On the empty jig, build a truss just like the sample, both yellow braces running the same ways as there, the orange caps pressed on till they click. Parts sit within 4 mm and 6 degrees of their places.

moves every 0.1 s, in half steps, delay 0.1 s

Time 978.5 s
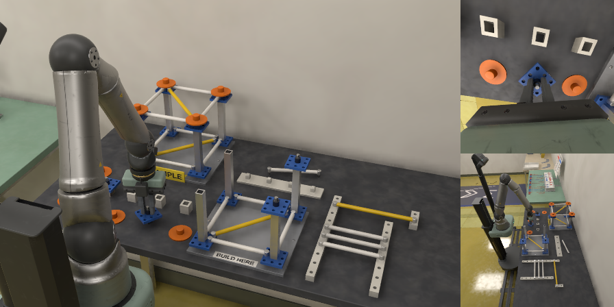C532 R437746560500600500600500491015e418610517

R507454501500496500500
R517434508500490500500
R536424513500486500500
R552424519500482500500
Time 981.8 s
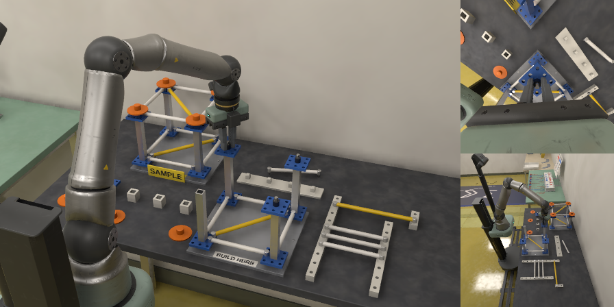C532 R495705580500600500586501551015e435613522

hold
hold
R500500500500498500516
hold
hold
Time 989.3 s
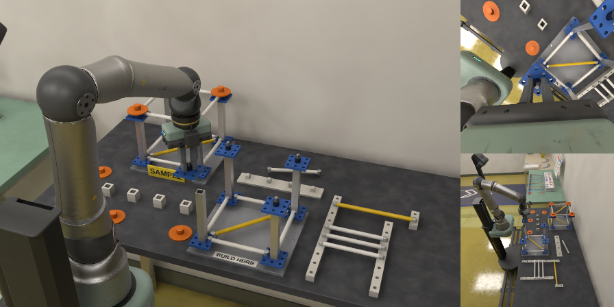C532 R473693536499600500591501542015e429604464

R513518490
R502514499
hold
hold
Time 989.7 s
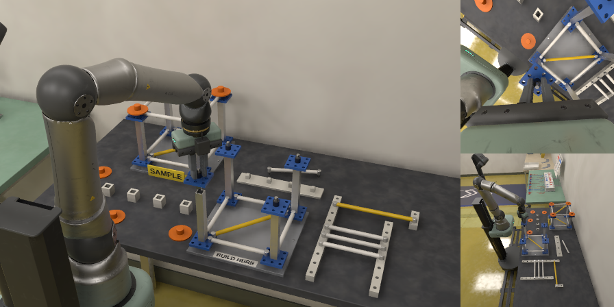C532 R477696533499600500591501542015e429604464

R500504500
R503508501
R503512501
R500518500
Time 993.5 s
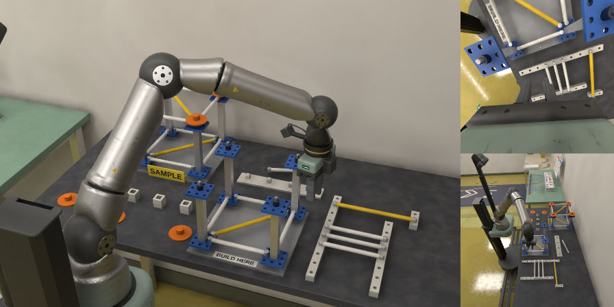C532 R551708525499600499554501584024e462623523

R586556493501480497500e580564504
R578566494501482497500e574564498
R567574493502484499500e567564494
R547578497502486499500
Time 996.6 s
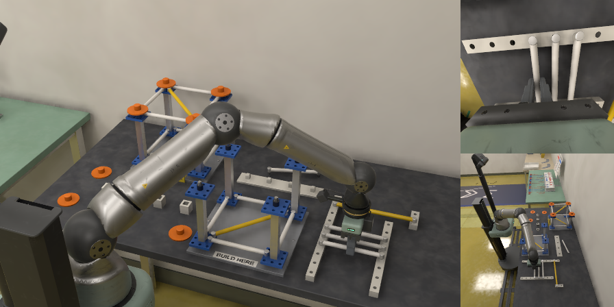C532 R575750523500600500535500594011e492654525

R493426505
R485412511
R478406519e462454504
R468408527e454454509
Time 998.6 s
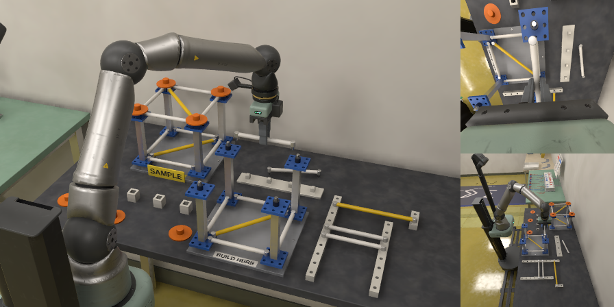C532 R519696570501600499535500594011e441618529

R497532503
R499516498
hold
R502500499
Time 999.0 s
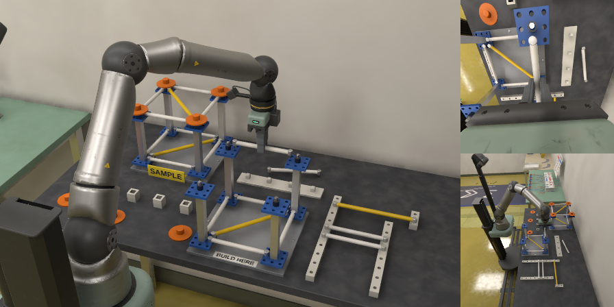C532 R518702571500600500535500594011e441619530

hold
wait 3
R499502503
R499506503
R501510502
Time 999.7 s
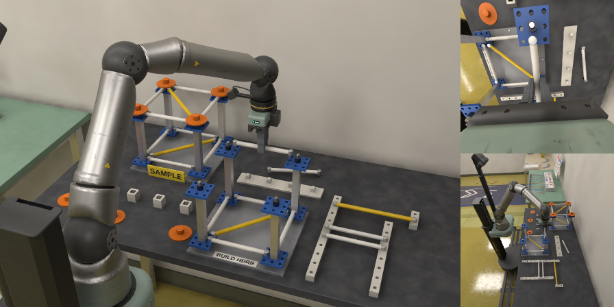C532 R519702571500600500535500594011e441619531

R500512500
R499512498
R500512500
R500510500
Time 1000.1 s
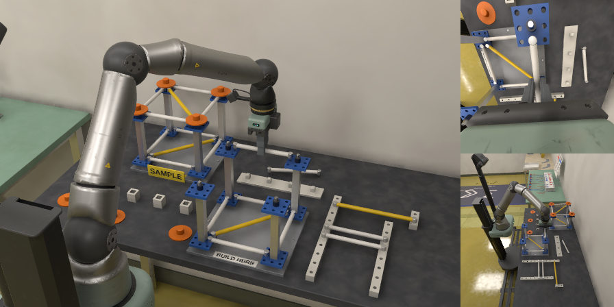C532 R519704571500600500535500594011e442620531

R500510500
R500510500e498506510
R500508500
hold
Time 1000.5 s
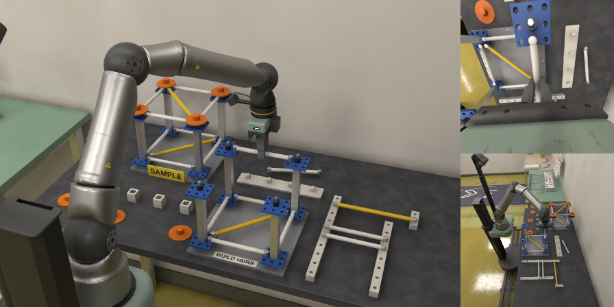C532 R519707571500600500535500594011e442621532

hold
hold
R500500500
hold
hold
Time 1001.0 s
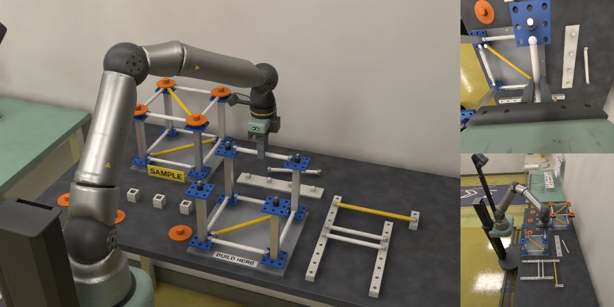C532 R519707571500600500535500594011e441621533

hold
R500500500500500500514
R500500500500500500513
hold
hold
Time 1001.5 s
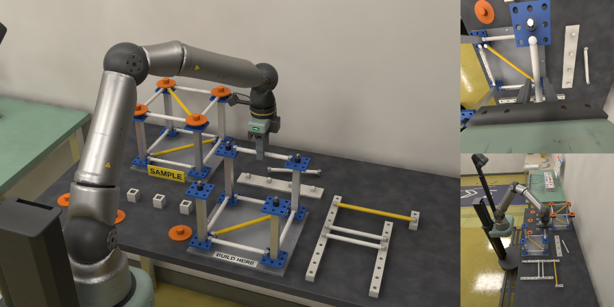C532 R519707571500600500535500594025e441621533

hold
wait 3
R500490500
R502476499
R507456497
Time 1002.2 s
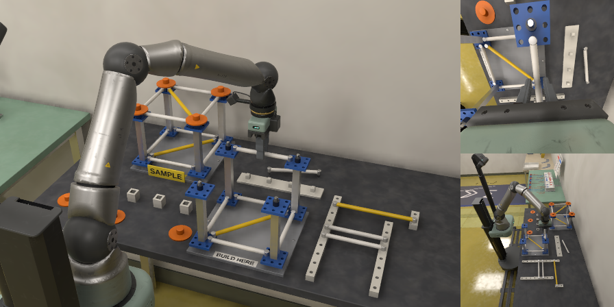C532 R519705571500600500535500594024e441620532

R518444492500502500500
R547452477
R573470463
R588490457e557526510
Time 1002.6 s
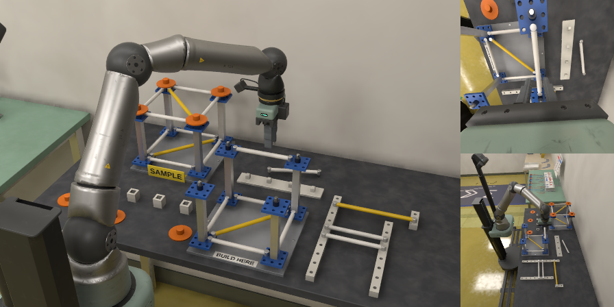C532 R526695568501600500535500593024e444620530

R591504453e564532511
R591514453e570536504
R591518453e572540499
R590524456e575542496
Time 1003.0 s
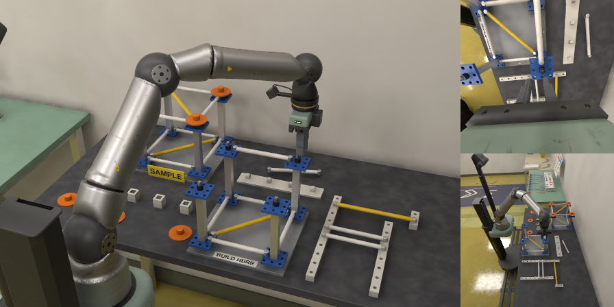C532 R546696557500600500535500594024e458626531

R587530455e576546493
R585540456e574550489
R581550460e573554487
R573562463e566556486
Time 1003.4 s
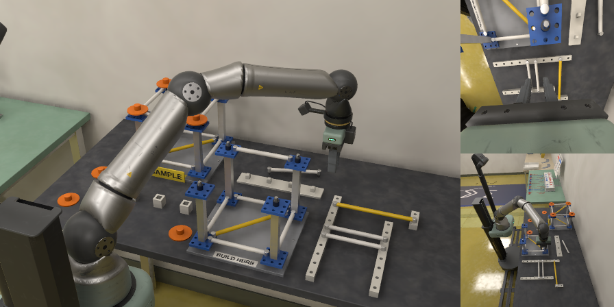C532 R566703548500600500535500594024e475637530

R562572468e558556488
R550582476e547554492
R538590483502500499500e538550496
R524590490e525542502
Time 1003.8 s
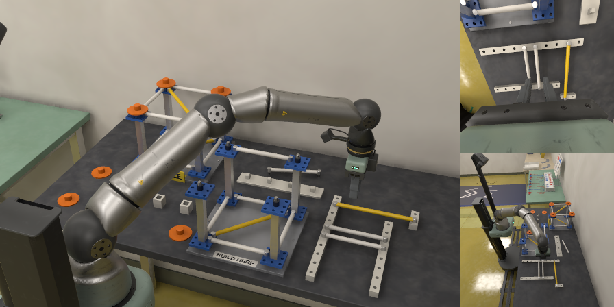C532 R579720541500600500535500594024e489650527

R510580493
R504556498
R502534499
R500516500
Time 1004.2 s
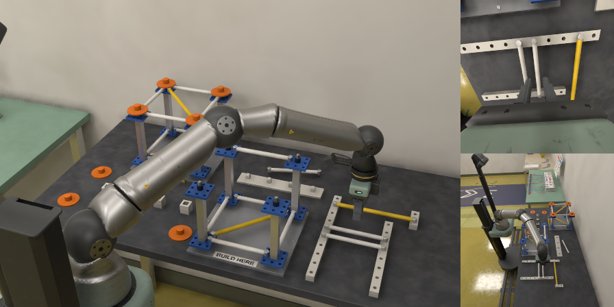C532 R581736540500600500535500594024e493658528

hold
hold
R500510500
R500524500
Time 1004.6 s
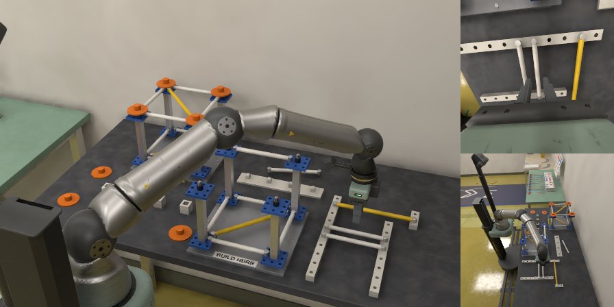C532 R581737540500600500535500594024e493658528

R500536500
R500542500
R500542500
R501538502500498500500
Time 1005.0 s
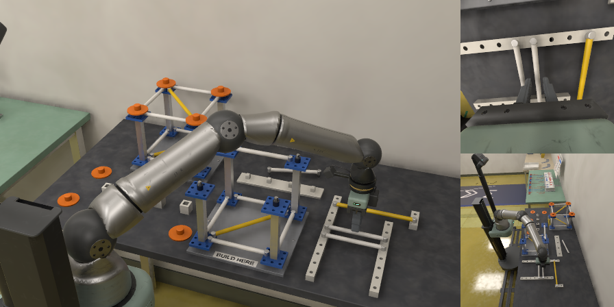C532 R581745540500600500535500593024e495661528

R500528500
R500520500
R500512500
R500506500
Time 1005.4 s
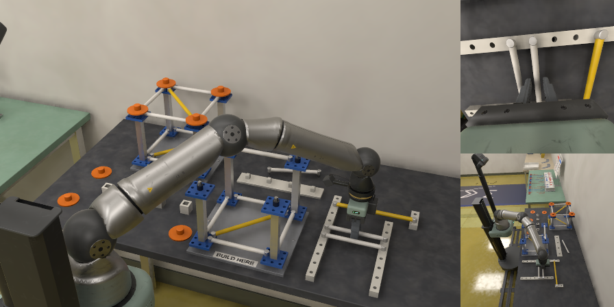C532 R581751540500600500535500594024e496664529

R500502500
R500500500500500500476
hold
R500500500
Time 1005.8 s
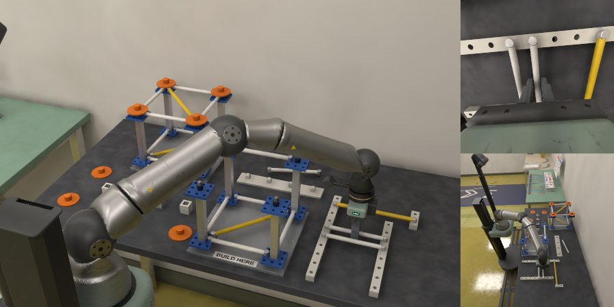C532 R581752540500600500535500594011e496664529

hold
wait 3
Re505492487
Re508484474
Re510484469
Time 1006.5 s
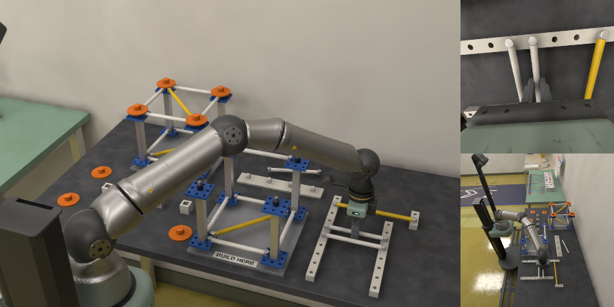C532 R581752540500600500535500594011e496664528

Re510486469
Re510488469
hold
hold
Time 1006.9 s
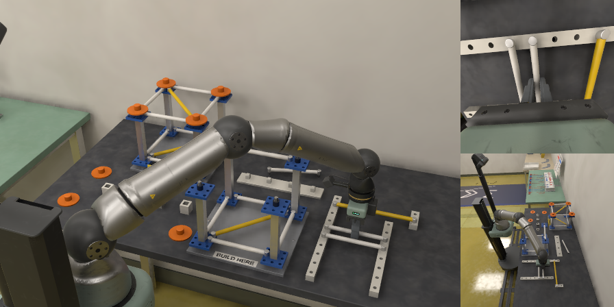C532 R581752540500600500535500594011e499661521

hold
hold
R500498500
R500488500
R498474501
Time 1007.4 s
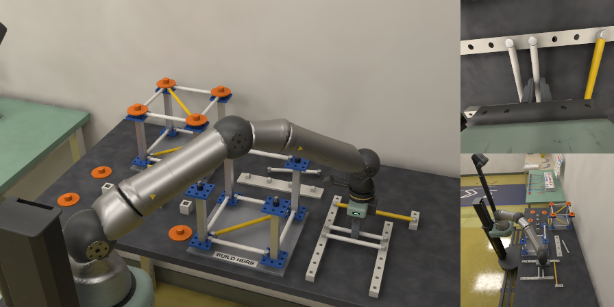C532 R581751540500600500535500594011e499660520

R490450498
R478432494
R457422493
R439424490
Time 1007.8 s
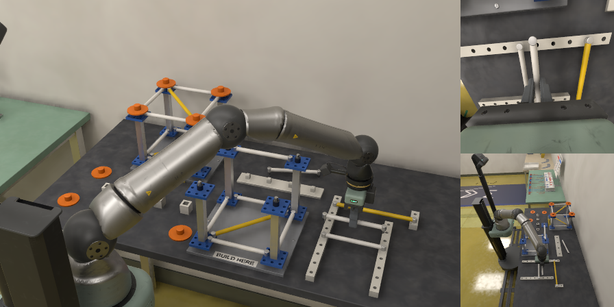C532 R578739539501600500535499594011e495653519

R428428486
R423432484
R418436483
R416438482
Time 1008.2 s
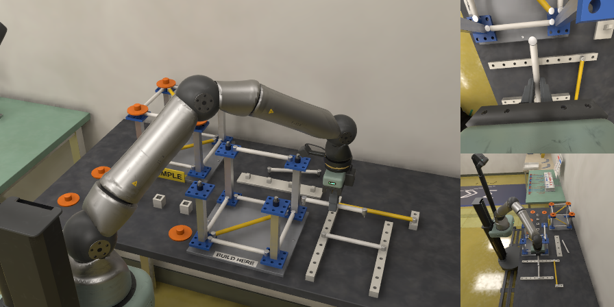C532 R561723536501600501535499594011e481634517

R417440484
R416442482
R414446483
R411446482
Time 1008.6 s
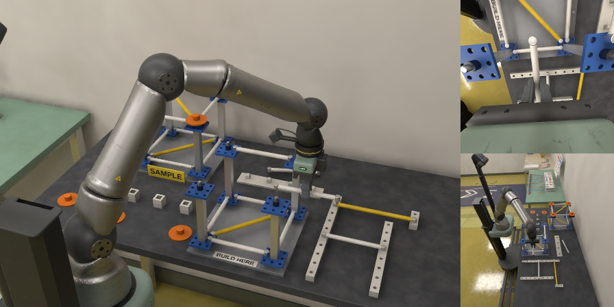C532 R542710533501600501535499594011e464618510

R411446482
R411450482
R409454483
R409456481
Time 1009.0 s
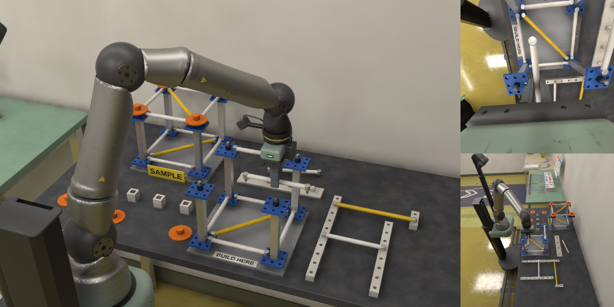C532 R523699529501600500535499594011e446608500

R411468480
R416484482
R439512490
R467538495
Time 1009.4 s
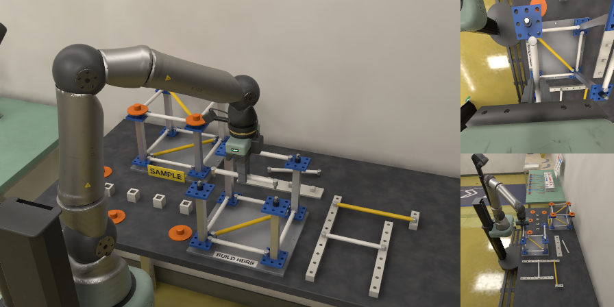C532 R504694525501600500535499594011e430603486

R488542499
R496530500
R499514498
R500504500
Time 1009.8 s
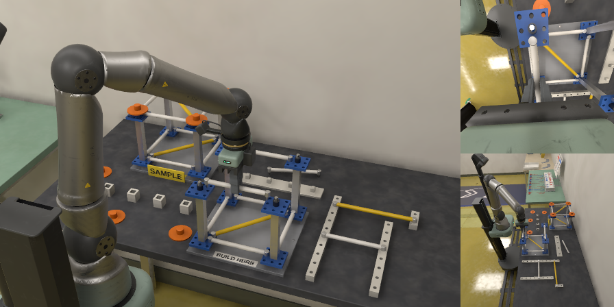C532 R501701525500600500535500594011e429603485

hold
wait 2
R503504501
R503508501
R502510499498502501500
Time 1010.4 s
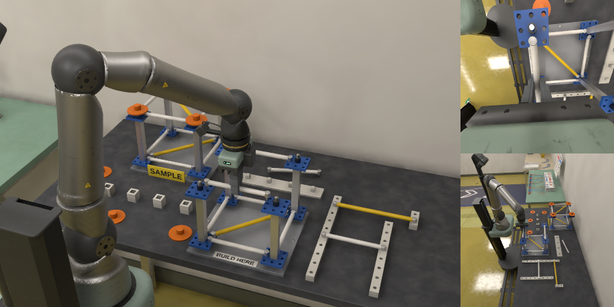C532 R501702525500600500535500594011e430603486

R500510500
R500510500500500500500
R500510500
R500510500
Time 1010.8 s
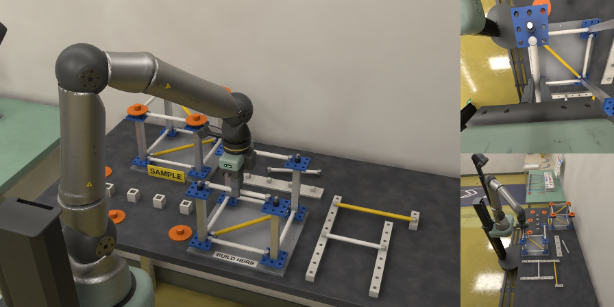C532 R501704525500600499535501594011e431603487

R500512500
R499512498
R500508500
R500504500
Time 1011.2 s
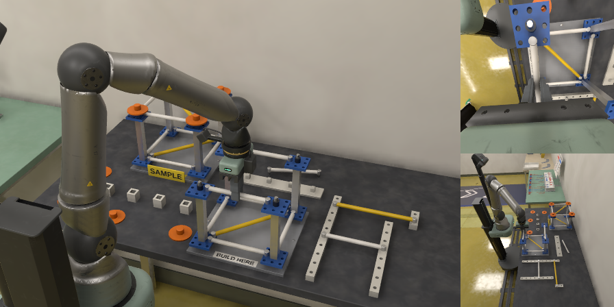C532 R501707525500600500535500594011e432603488

hold
hold
R500500500
hold
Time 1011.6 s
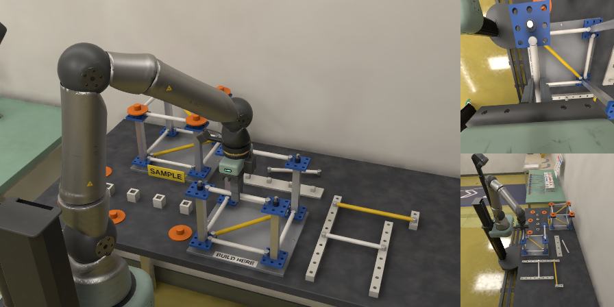C532 R501707525500600500535500594011e432603488

hold
hold
R500500500500500500514
R500500500500500500513
hold
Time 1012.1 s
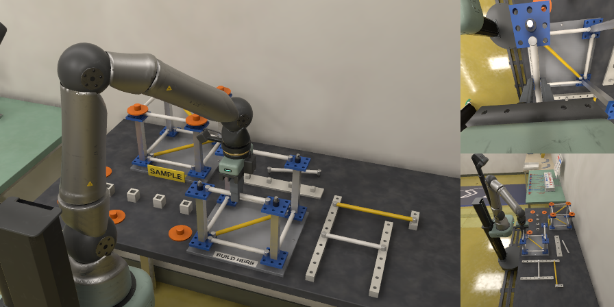C532 R501707524500600500535500594025e431603488

hold
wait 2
R500490500
R503476501
R512458501
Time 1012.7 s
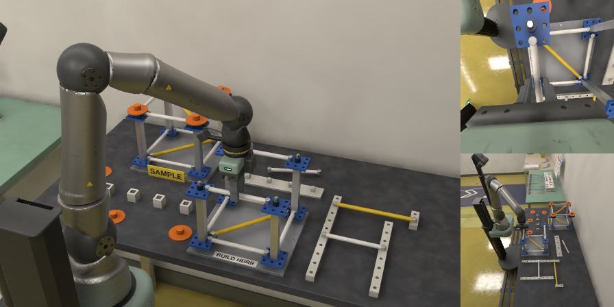C532 R501705525500600500535500594024e431603487

R525448502
R554460504
R582480508
R599500511
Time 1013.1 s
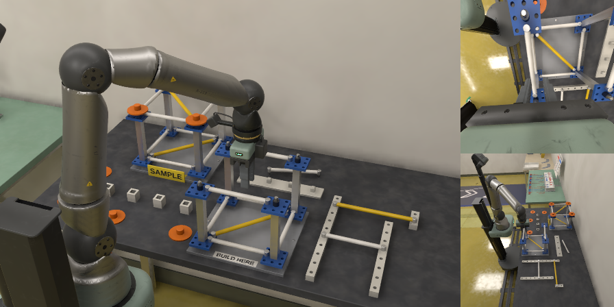C532 R510696525500600500535500594024e432603488

R603514510
R603522510
R602528508
R602530508
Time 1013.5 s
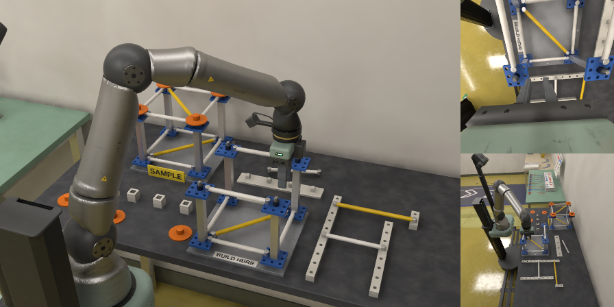C532 R533699527499600499535501594024e449609501

R600534509
R598540509
R597544507
R593550507
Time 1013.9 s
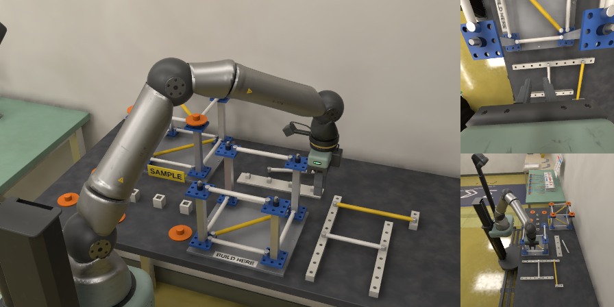C532 R555707529499600499535501594024e468620510

R586558508
R578570509
R566580506501502497500
R544584505
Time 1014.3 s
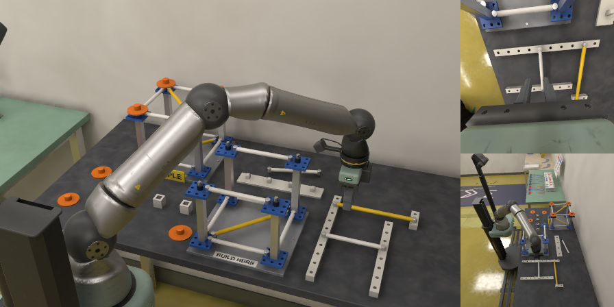C532 R573721531499600499535501594024e486637513

R526578504e530546513
R511558504
R503538501
R499516498
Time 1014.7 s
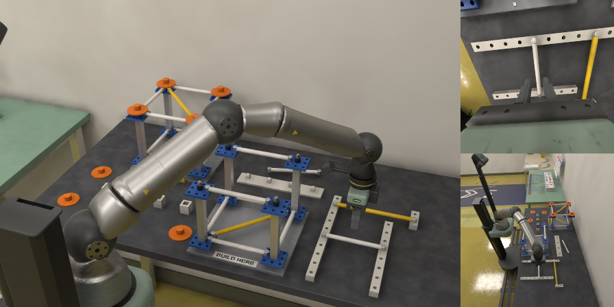C532 R578736531500600500536500593024e494647515

R500504500
hold
hold
R499512503500498500500
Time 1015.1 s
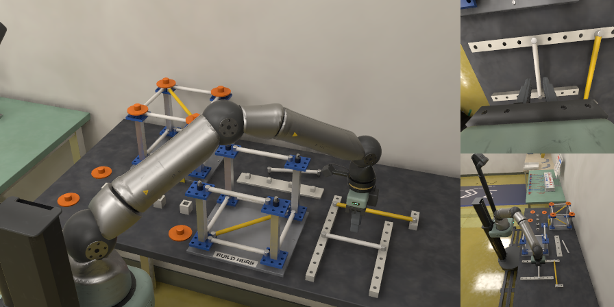C532 R578737531500600500536500593024e494648515

R499524503
R498536501
R500542500500498500500
R500542500
